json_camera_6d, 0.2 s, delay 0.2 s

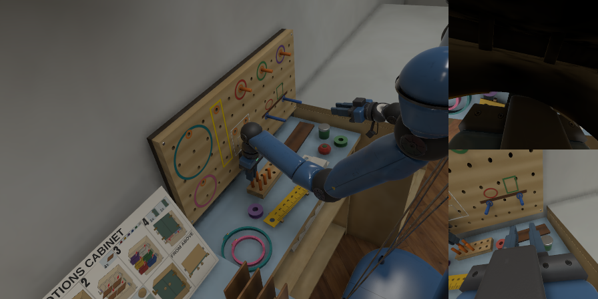R 434 -157 1311, -66 -16 74, 68 -55 48, 25. L 104 101 1313, 5 71 71, 57 -60 56, 11. Base. Camera 1016, -17 -75 -64
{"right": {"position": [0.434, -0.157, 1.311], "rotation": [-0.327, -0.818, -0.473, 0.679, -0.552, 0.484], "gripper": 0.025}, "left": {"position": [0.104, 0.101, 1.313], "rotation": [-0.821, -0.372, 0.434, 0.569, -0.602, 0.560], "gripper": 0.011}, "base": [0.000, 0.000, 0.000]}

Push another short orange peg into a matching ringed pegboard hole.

{"right": {"position": [0.434, -0.157, 1.311], "rotation": [-0.327, -0.818, -0.473, 0.679, -0.552, 0.484], "gripper": 0.025}, "left": {"position": [0.079, 0.063, 1.254], "rotation": [-0.821, -0.499, 0.279, 0.560, -0.605, 0.566], "gripper": 0.000}, "base": [0.000, 0.000, 0.000]}
